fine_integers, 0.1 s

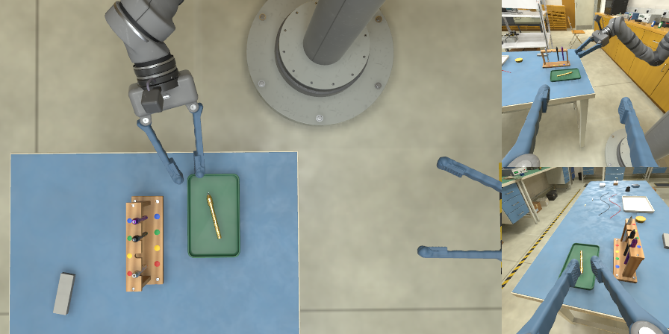R 547 -204 910, 75 48 -46, 58 -81 10, 20. L 478 181 987, 8 -93 -35, -99 -4 -11, 124. Camera 529 -105 1672, -3 0 -100, -32 95 1
54650,-20432,91034,-23616,-8298,-14755,2009,47765,18121,98709,14717,-15275,11405,12400

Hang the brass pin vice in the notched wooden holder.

57095,-17313,87139,-23591,-7295,-14253,2009,47755,18126,98713,14710,-15267,11417,12400
